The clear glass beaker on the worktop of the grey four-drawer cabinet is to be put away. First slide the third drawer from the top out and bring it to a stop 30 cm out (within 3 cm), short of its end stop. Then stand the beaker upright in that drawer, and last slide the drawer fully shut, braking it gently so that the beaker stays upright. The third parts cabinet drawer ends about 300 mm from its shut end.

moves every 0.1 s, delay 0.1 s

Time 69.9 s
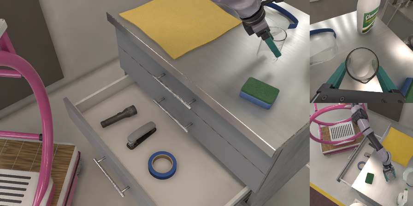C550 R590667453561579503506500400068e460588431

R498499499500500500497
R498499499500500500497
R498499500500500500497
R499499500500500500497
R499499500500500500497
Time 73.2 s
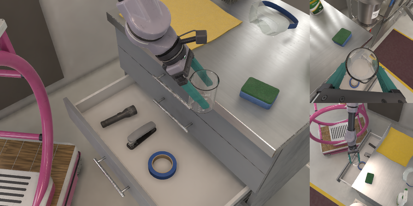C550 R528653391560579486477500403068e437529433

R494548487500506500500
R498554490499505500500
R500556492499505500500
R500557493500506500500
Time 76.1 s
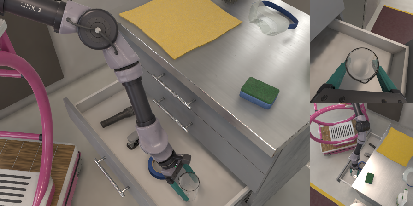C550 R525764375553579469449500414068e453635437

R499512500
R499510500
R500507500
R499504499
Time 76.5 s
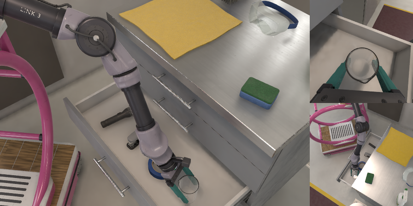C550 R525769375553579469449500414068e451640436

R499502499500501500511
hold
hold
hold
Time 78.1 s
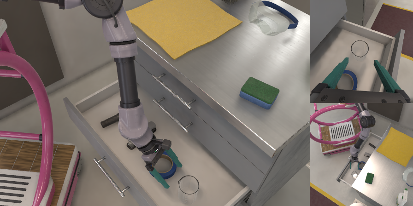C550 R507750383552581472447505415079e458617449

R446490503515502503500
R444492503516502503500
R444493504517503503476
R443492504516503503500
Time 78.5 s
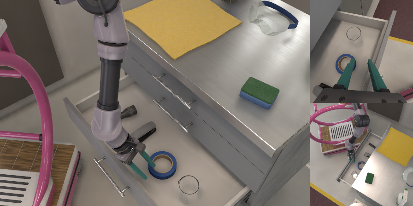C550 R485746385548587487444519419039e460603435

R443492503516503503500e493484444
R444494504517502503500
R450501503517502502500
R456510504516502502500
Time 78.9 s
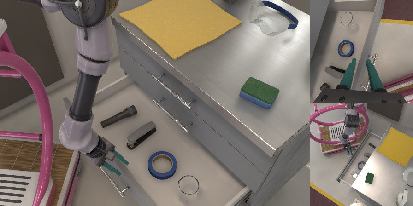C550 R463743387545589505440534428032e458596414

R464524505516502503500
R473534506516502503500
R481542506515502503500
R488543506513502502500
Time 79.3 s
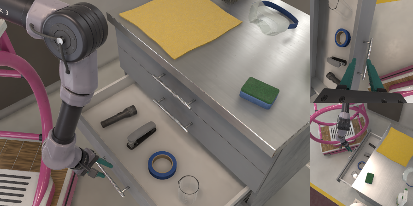C550 R449754389542588523436547439032e451605396

R495540507510502501500
R500534507506501501500
R504525507503501501500
R506518507
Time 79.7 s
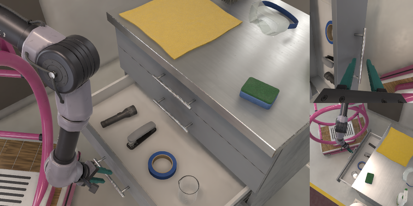C550 R448770392541585533434553446032e445622389

R505511505e497510501
R503507503e498506500
hold
hold
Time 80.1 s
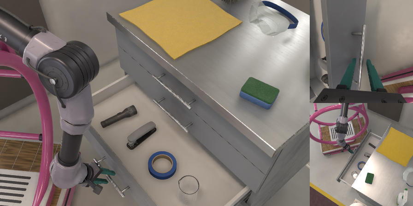C550 R450775394541585533434553447032e444627389

hold
R500499500500500500468
hold
hold
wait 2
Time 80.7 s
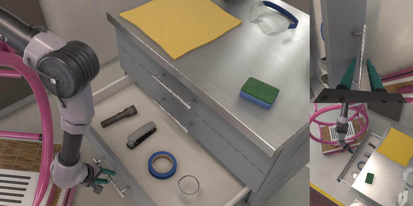C550 R450775394541585533434553447029e444627390

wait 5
R501499501
R504499504
R509499508500500499500
R515499513
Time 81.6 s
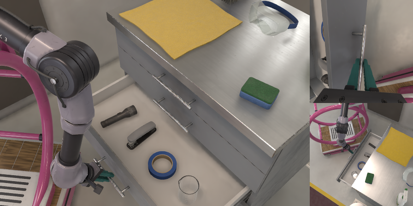C550 R450775394541585533434553447011e444627390

R521499518501500499500
R526499522
R531499526502500498500
R534499528502500497500
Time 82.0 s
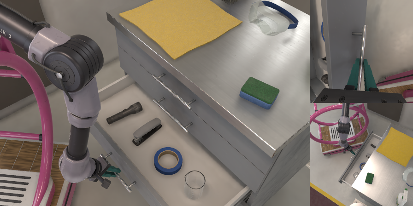C550 R457775400541585533434553447011e447627395

R537499531502500497500
R539499532
R540499533502500498500
R540499533502500497500
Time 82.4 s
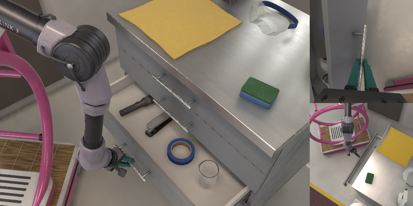C550 R471775411543583535435555448011e450626404

R539499533502500497500
R539499532502500497500
R537499531e503505516
R534499529502500498500e502505514
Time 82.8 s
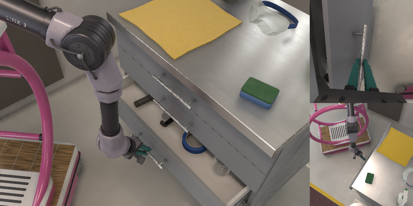C550 R487775424545582536436558449012e453627413

R531499526502500498500
R528499523502500498500
R523499520
R519499516501500498500
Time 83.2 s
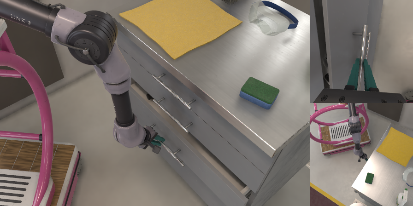C550 R499775434546581537437559450011e454628420

R515499513501500498500
R511499510501500498500
R508499507
R503499503
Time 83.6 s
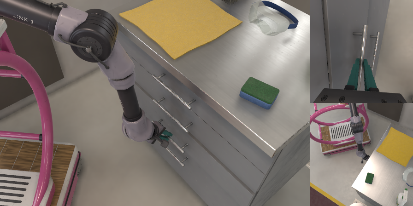C550 R508775440547580538438561450011e454630424

R500499501
hold
hold
R500499501501500499520
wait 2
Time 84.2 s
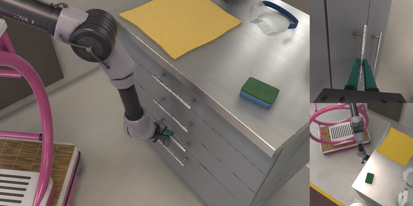C550 R509775441548579538438561450011e454631424

hold
R500498499500500500500
hold
R499497499
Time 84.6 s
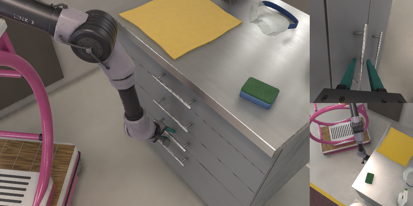C550 R509775442548579539439562451031e454631424

R496494497
R493489494
R489483491
R484478487500500500540
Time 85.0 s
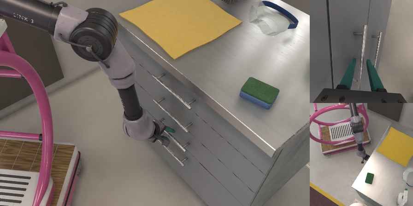C550 R508773441548579539438561451031e454628423

R478472483500500500540
R473470479500500500540
R470469475500500500534
R470471476e499471476
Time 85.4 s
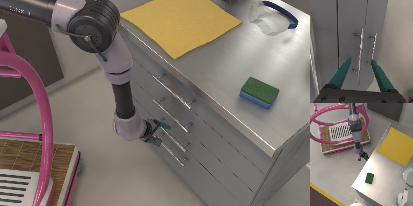C550 R500763434548579538438561451071e457616419

R473475478e498475477
R479481484e498482484
R486487489e499489491
R492492494
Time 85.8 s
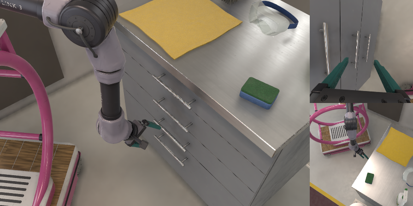C550 R489753425548579538438561451080e456606410

R496496497
hold
hold
hold
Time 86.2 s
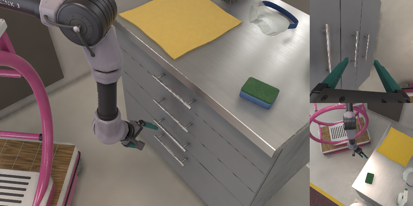C550 R487751424548579538438561451080e456604409

hold
hold
hold
R500500501
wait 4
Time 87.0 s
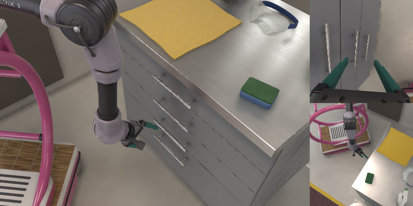C550 R487751424548579538438561451080e456604409

hold
hold
hold
hold
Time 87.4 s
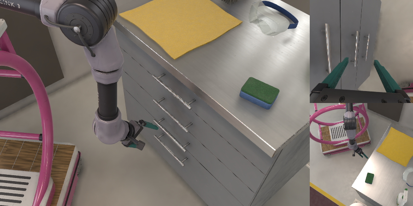C550 R487751424548579538438561451080e456604409

hold
hold
hold
hold
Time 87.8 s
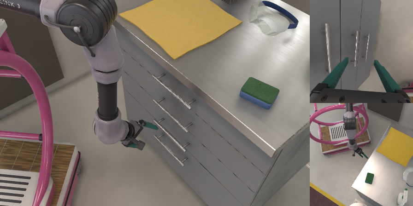C550 R487751424548579538438561451080e456604409

done
